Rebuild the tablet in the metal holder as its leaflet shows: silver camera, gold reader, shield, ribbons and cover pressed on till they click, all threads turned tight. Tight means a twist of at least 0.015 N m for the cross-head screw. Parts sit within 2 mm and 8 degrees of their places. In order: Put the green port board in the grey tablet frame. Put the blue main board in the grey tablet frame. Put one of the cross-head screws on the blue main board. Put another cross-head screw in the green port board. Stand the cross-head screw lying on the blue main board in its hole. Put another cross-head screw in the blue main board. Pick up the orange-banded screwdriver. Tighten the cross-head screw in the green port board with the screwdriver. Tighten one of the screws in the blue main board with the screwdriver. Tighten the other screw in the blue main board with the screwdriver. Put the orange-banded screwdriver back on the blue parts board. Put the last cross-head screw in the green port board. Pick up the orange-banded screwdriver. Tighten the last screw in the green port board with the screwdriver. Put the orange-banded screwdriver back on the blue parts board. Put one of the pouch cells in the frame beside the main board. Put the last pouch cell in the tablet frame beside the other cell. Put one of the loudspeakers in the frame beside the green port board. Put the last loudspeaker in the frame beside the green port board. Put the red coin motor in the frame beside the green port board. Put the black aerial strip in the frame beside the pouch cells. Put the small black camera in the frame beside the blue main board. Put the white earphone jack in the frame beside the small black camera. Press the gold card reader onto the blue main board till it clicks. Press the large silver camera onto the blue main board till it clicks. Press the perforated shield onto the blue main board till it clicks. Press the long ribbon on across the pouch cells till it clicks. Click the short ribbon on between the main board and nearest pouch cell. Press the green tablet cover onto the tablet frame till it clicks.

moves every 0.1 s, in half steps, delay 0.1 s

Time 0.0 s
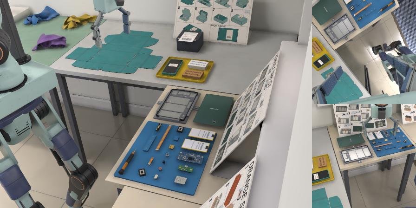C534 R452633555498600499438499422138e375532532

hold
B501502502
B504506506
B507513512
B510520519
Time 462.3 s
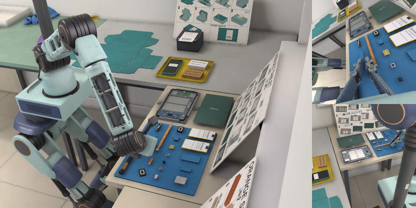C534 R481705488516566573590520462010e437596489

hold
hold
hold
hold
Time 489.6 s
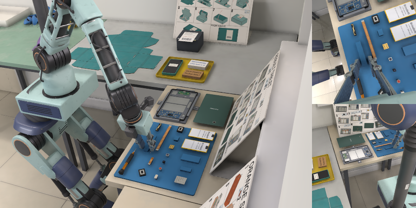C534 R478705486515594530591499458030e433574512

hold
hold
R500496500
R501492503
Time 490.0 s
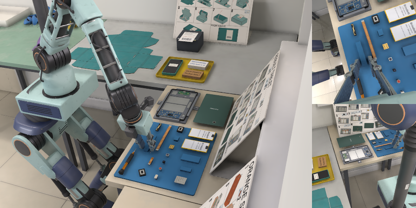C534 R478705486515594531591499458030e433574512

R501486503
R501482503500502500505
R501484498499514502500e498488519
R504488497496530503500
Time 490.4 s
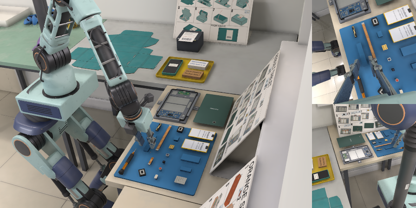C534 R478701486516594529589499454035e432572515

R504494497496544503500
R504496495496552505500
R505498494495554506500
R507500495495554506500
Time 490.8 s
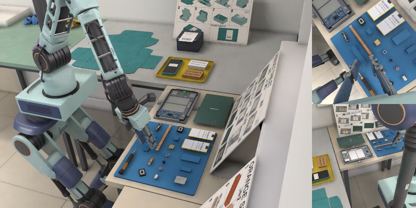C534 R479700485522596519566500425035e431568521

R505500494495556506500
R505500494497554507500
R505500494497554507500
R505500494497554507500
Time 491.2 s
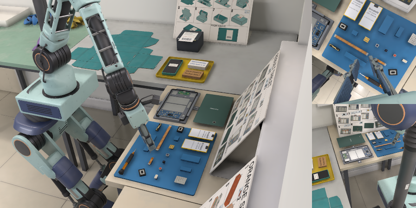C534 R480700484523597507530500404035e432567527

R504500495498556508500
R504500495499556506500
R505502494501556507500e529506536
R505502494501554507500
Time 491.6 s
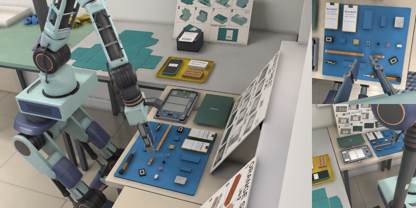C534 R481700483519598498487501401035e436567534

R507502495501554507500
R504502495501556507500
R504502495503554508500
R504502495504554506500
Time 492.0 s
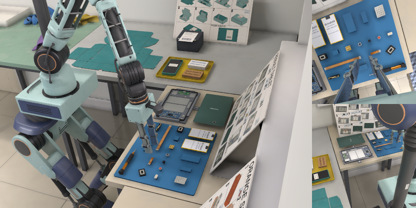C534 R482701482512599494448500414035e443570541

R504502495504556506500
R504502495505556504500
R504504495505556504500
R503504495505556504500e535528519
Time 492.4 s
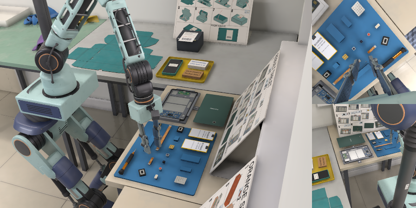C534 R483701481505600494417501444035e450575545

R506504496505554503500
R504506497505552503500
R502508496505546503500
R504510497504538500500
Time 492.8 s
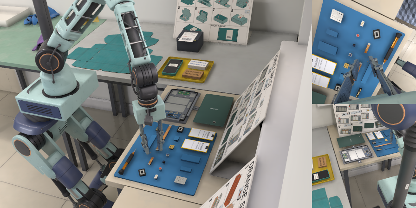C534 R484702480501600497402500480035e456580547

R502506496503520499500
R500502500500506500500
hold
hold
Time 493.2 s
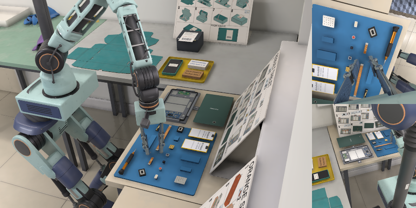C534 R485703480501600498401501489035e457582547

hold
hold
R500506500
R500510500
R500510500
